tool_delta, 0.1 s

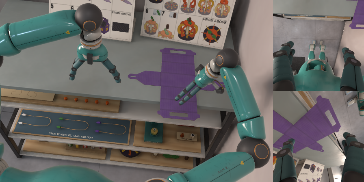R 250 863 680, -31 93 19, -62 -5 -78, 126, tips 0 -75 146, 12 74 147, -12 74 147. L -102 702 595, 0 100 0, 99 0 -11, 126, tips 0 75 145, 12 -74 147, -12 -74 147. Base. Camera 970, 4 79 61, 100 -5 0

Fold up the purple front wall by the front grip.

R518486500508506505500t500500500m500500500 L500500500 B500500500
